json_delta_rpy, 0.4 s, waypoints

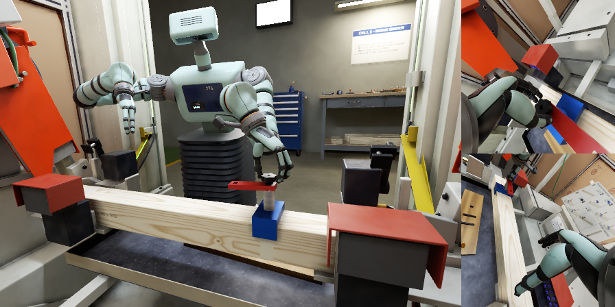R 527 -112 798, -1 -1 -100, 82 58 -1, 81, tips 13 -10 103, 18 89 104, 3 90 105. L 641 345 698, 1 -2 -100, -38 -93 1, 37, tips 12 -14 104, 18 -64 105, 3 -64 105. Base. Camera 1166 413 870, -93 -29 -21, -28 96 -4

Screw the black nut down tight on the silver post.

{"right": {"position": {"x": 0.2, "y": -0.2, "z": -0.5}, "rotation": {"roll": 0.3, "pitch": -0.3, "yaw": -0.2}, "thumb": {"thumb_x": -0.1, "thumb_y": 0.1, "thumb_z": 0.0}, "index": {"index_x": 0.1, "index_y": -0.1, "index_z": 0.0}}, "left": {"position": {"x": -1.4, "y": -2.5, "z": 0.0}, "rotation": {"roll": 1.4, "pitch": 0.3, "yaw": 30.5}, "grip": 0.35, "thumb": {"thumb_x": 0.9, "thumb_y": -5.9, "thumb_z": 0.1}, "index": {"index_x": 0.0, "index_y": 5.5, "index_z": 0.0}, "middle": {"middle_x": 0.0, "middle_y": 3.6, "middle_z": -1.0}}, "base": {"forward": -0.2, "left": -0.8, "turn_left": 0.0}}
